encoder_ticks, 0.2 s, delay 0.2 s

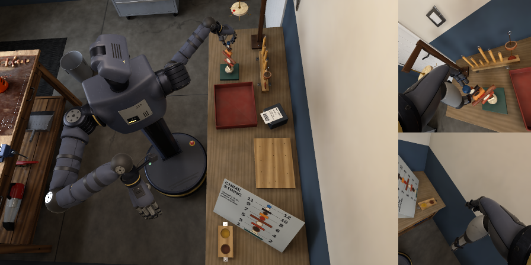R joints 93 31 -67 116 -115 105 -104, 497 -74 1363, 0 0 -100, 100 0 0, 96, tips 15 -12 123, 21 106 124, 4 106 125, -13 107 122, -28 104 102. L joints -41 1 116 97 48 -77 -13, -227 631 1095, 0 0 -100, 1 -100 0, 28, tips 16 -25 124, 23 -68 125, 7 -68 125, -10 -40 66, -21 -39 60. Torso joints 923. Camera 783 125 2424, -39 7 -92, 43 90 -12
3103,2397,1282,3366,736,3243,863,96,15,-12,123,21,106,124,4,106,125,-13,107,122,-28,104,102,1577,2060,3370,3153,2599,1168,1898,28,16,-25,124,23,-68,125,7,-68,125,-10,-40,66,-21,-39,60,923

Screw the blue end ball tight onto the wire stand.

3103,2397,1282,3366,737,3243,863,96,15,-12,123,21,106,124,4,106,125,-13,107,122,-28,104,102,1577,2060,3370,3152,2601,1167,1895,21,15,-30,124,23,-64,125,7,-64,125,-10,-40,66,-21,-39,60,923
